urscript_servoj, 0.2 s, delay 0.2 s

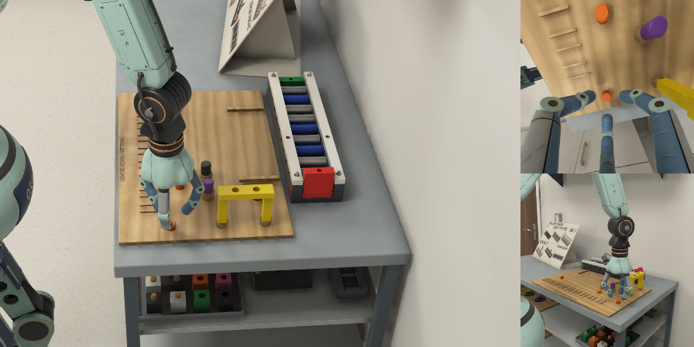R joints 21 28 126 9 20 13, 373 -135 908, 5 2 -100, 73 -68 2, 39, tips 0 -28 146, 24 14 146, -24 14 146. Torso joints 320. Base. Camera 340 -1303 1951, 13 77 -63, 99 -11 6
servoj([0.3616, 0.4889, 2.2049, 0.1645, 0.3471, 0.2331])
rq_move(184)
set_thumb([0.000, -0.028, 0.146])
set_index([0.024, 0.014, 0.146])
set_middle([-0.024, 0.014, 0.146])
set_torso([0.320])
set_base([0.000, 0.000, 0.0000])

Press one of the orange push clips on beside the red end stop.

servoj([0.3594, 0.5291, 2.2033, 0.1783, 0.3087, 0.2196])
rq_move(197)
set_thumb([0.000, -0.025, 0.146])
set_index([0.021, 0.012, 0.146])
set_middle([-0.020, 0.012, 0.146])
